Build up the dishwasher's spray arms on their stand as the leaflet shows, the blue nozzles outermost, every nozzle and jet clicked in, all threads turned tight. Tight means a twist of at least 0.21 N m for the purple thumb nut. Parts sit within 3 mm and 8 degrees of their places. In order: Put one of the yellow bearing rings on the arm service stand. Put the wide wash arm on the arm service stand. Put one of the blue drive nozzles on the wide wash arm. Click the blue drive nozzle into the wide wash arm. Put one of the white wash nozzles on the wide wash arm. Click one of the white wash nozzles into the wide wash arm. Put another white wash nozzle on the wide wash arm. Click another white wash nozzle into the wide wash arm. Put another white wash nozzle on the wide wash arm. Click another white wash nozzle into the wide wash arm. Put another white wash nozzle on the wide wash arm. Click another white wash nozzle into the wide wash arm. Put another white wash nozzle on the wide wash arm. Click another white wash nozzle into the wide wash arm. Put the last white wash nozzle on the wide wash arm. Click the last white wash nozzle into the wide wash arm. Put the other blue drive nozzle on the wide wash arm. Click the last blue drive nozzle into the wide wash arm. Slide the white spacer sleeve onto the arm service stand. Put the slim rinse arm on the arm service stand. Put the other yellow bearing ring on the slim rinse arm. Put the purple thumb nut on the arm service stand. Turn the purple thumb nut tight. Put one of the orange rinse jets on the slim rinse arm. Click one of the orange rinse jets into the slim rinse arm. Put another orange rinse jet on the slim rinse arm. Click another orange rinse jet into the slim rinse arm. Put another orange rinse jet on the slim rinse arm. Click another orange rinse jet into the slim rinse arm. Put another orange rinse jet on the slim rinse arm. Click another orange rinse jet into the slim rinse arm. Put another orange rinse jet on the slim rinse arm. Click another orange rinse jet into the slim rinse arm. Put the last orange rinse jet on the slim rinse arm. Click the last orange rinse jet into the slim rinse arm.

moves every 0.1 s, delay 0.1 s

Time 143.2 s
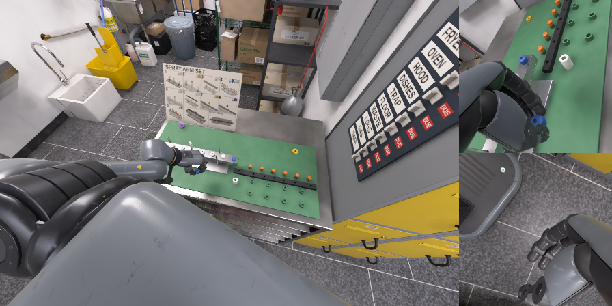C558 R570728179460562433532578554031t517523624i526571625m506571624r485571621e541609165 L464654328500600499416500446011t517468623i525441624m506440624r486457556e384558270 E531557

L452492520501482500500t501488497
L452492524500481500500t500489497i500505499m500506498
L454492528500481501500t500490497m500505498
L456491531500482501500t500491498i500504499
